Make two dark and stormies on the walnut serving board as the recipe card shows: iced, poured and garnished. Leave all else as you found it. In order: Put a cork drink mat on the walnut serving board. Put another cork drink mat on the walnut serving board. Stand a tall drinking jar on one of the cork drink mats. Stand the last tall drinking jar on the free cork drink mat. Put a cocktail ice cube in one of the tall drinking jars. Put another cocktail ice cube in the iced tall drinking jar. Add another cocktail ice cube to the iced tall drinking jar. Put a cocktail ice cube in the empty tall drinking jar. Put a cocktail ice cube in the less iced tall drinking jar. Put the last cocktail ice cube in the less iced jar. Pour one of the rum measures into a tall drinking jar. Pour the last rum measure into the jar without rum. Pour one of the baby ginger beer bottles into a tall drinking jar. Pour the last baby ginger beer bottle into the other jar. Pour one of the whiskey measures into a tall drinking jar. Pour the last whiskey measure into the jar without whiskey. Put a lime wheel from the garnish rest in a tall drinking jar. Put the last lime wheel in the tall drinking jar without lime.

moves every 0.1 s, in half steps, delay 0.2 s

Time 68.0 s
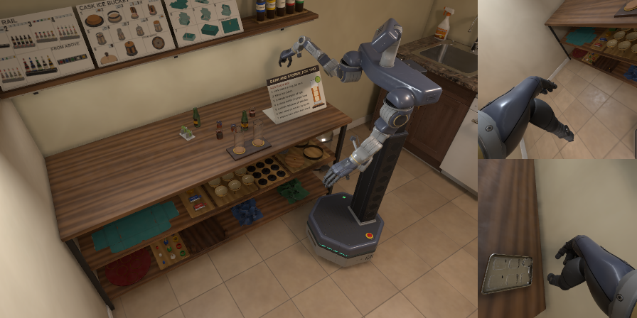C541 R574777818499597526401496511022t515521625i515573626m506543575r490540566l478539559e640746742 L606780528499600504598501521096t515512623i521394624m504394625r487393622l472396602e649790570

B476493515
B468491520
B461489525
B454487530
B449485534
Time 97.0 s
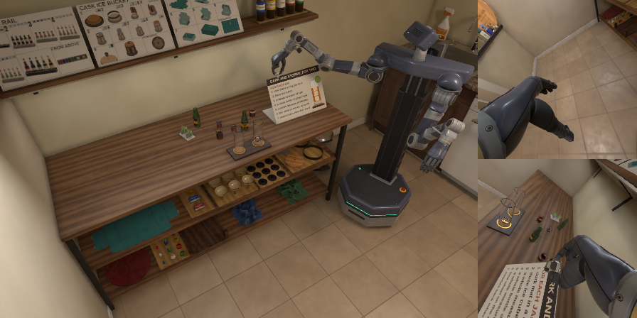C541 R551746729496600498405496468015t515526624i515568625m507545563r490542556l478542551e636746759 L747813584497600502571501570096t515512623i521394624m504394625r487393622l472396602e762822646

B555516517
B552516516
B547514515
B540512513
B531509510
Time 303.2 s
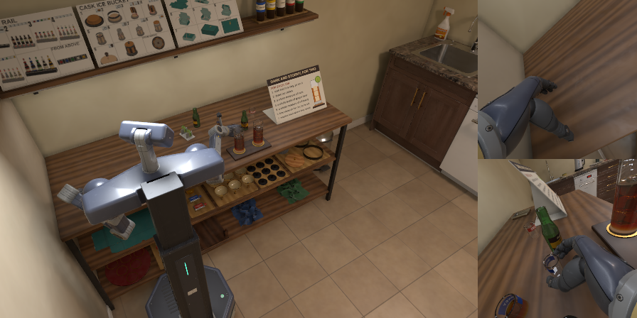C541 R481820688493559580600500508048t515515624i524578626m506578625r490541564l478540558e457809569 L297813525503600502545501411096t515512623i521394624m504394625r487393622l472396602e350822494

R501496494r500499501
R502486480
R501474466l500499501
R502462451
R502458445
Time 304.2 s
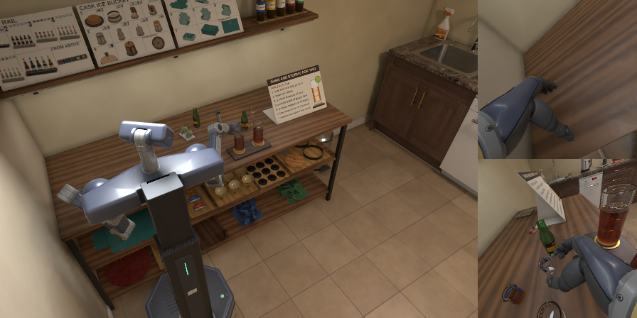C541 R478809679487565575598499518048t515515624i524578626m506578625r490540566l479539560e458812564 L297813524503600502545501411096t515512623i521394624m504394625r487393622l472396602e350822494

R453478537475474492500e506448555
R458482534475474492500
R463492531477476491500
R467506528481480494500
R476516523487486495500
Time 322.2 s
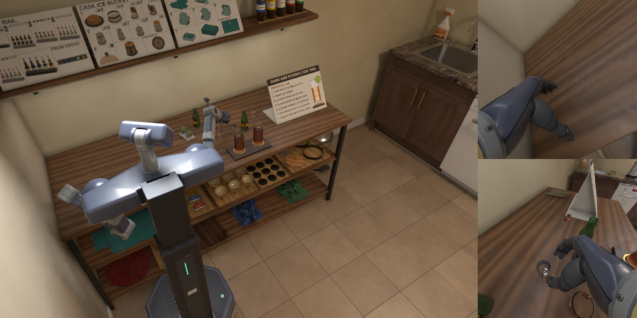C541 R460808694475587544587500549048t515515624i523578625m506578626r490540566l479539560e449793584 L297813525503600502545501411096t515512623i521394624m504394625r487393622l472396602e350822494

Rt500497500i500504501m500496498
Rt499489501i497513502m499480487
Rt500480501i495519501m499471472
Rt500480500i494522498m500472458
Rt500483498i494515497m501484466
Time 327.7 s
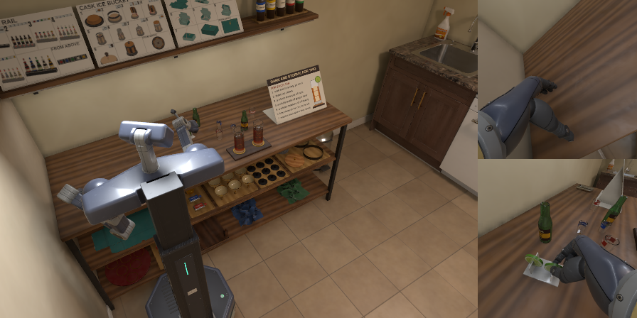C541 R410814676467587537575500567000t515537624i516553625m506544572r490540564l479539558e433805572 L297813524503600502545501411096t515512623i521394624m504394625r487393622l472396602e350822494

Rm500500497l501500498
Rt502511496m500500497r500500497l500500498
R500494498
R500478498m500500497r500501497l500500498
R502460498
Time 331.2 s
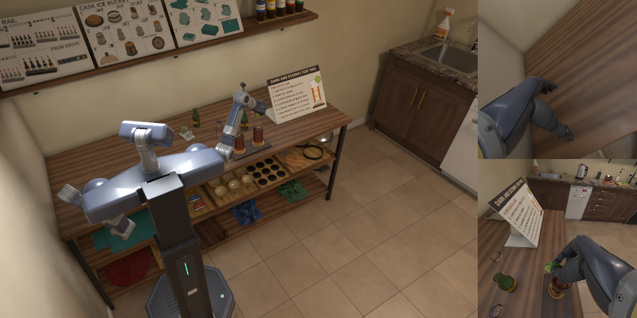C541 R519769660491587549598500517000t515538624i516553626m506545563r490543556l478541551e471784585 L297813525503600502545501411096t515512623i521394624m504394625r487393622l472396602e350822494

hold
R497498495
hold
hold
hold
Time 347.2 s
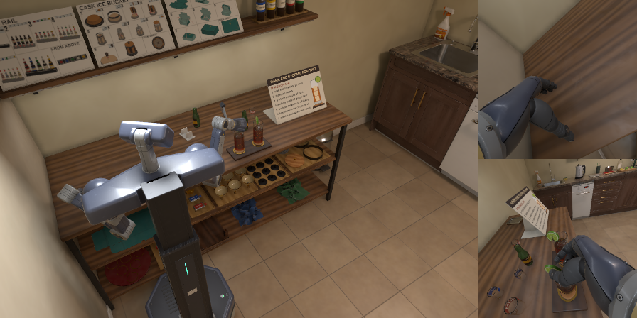C541 R490777639488571570599500517008t515530624i515563626m507544574r490540566l479539559e454811566 L297813525503600502545501411096t515512623i521394624m504394625r487393622l472396602e350822494

R529474498506500501500t500484500i500515500
R543476518506500501500
R551472528
R546468522498500500500
R534468514494500499500
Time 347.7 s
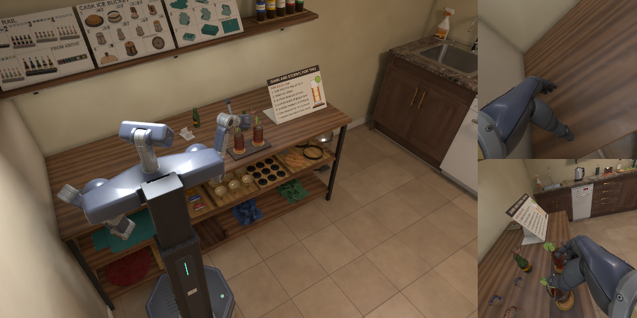C541 R498769638487568572599500517030t515515624i515578626m507544574r490540566l479539559e459807571 L297813524503600502545501411096t515512623i521394624m504394625r487393622l472396602e350822494

R518480504494500499500
R504492499
hold
hold
hold
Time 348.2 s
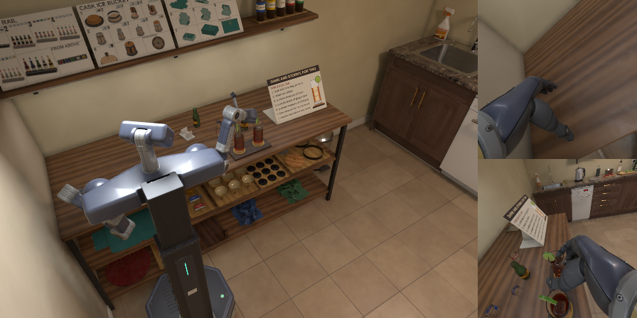C541 R504764641487571569598500517032t515514624i515579626m507544574r490540566l479539559e464800577 L297813525503600502545501411096t515512623i521394624m504394625r487393622l472396602e350822494

hold
hold
hold
hold
hold
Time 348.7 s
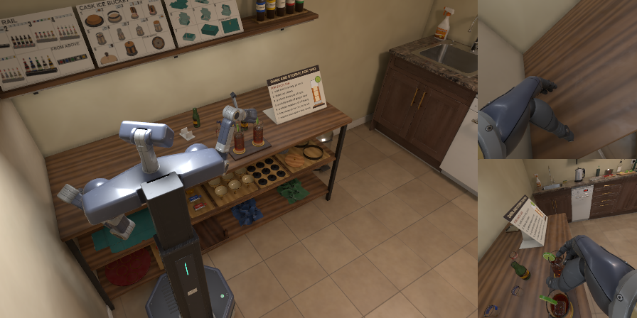C541 R504764641488571570598500517032t515514624i515579626m507544574r490540566l479539559e464800577 L297813525503600502545501411096t515512623i521394624m504394625r487393622l472396602e350822494

hold
hold
hold
hold
hold
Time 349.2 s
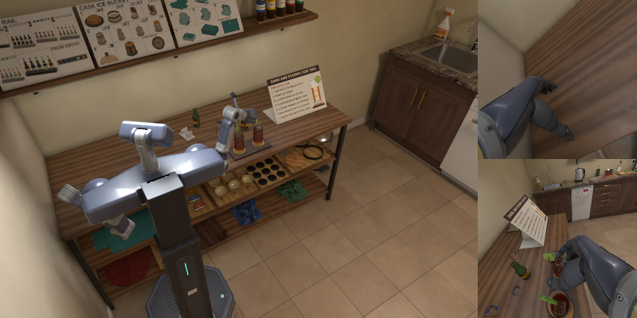C541 R504764641488571570598500517032t515514624i515579626m507544574r490540566l479539559e464800577 L297813525503600502545501411096t515512623i521394624m504394625r487393622l472396602e350822494

hold
hold
hold
hold
hold
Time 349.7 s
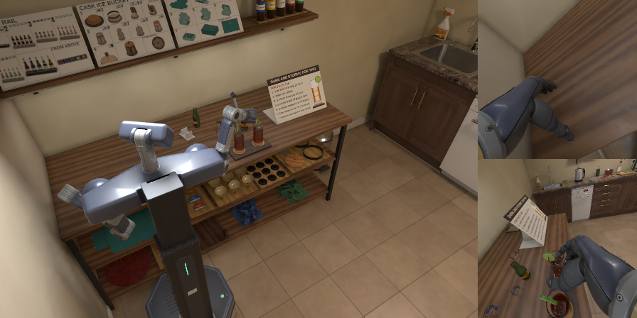C541 R504764641488571570598500517032t515514624i515579626m507544574r490540566l479539559e464800577 L297813525503600502545501411096t515512623i521394624m504394625r487393622l472396602e350822494

done
